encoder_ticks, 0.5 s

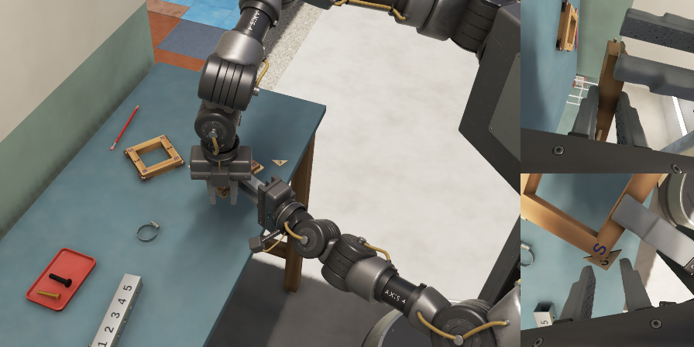R joints 105 30 -122 89 -66 14 82, 575 -280 131, 0 0 -100, -92 40 0, 29. L joints 42 -11 -75 65 2 1 -52, 524 -317 124, 36 -93 0, 0 0 100, 19. Torso joints 758. Camera 814 457 1014, -27 -63 -73, -92 39 1
3246,2385,665,3060,1292,2205,2983,29,2529,1924,1195,2784,2068,2055,1454,19,758

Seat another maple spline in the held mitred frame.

3246,2394,664,3066,1292,2202,2979,23,2529,1924,1195,2784,2069,2056,1454,0,758
